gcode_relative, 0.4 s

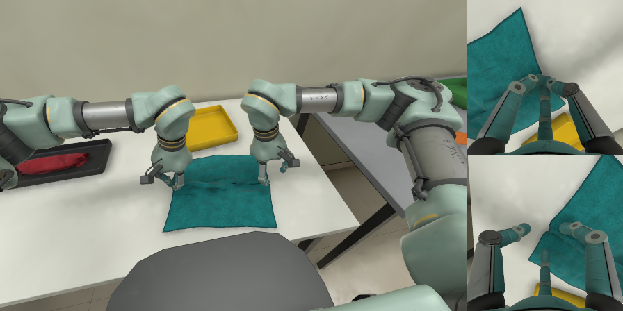R 431 -191 61, -3 -21 -98, 12 97 -21, 55, tips 0 -35 146, 31 17 147, -30 18 147. L 440 93 64, 1 21 -98, 3 98 21, 0, tips 0 3 148, 7 -4 148, -7 -4 148. Base. Head -11 46. Camera 105 -16 499, 68 -13 -72, -19 -98 0

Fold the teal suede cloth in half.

T1 G91 G1 X1.3 Y0.4 Z-31.3 A0.0 B0.0 C-1.3 S55.1
T2 G91 G1 X0.0 Y0.0 Z0.0 A0.0 B0.0 C0.0 S37.8
